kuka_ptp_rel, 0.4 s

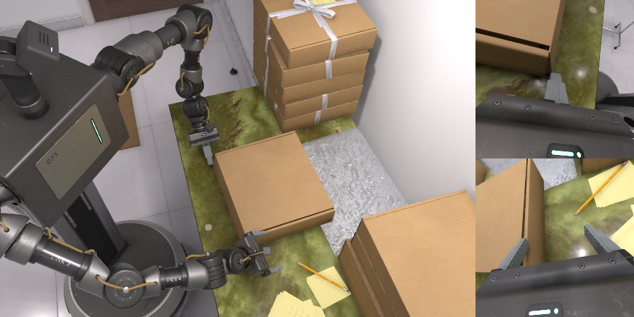R joints 55 -6 -77 46 -30 -9 -115, 612 174 84, 30 68 -67, 81 -56 -19, 110. L joints -1 79 -84 110 27 0 -139, 242 399 25, 53 -46 -71, -66 -75 0, 0. Torso joints 811. Camera 844 -375 1491, -29 47 -83, 86 50 -2

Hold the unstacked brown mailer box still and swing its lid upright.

L: PTP_REL {A1 -0.52, A2 0.10, A3 -0.24, A4 1.27, A5 0.67, A6 -0.87, A7 -0.85}
L: GRIP(0.4)
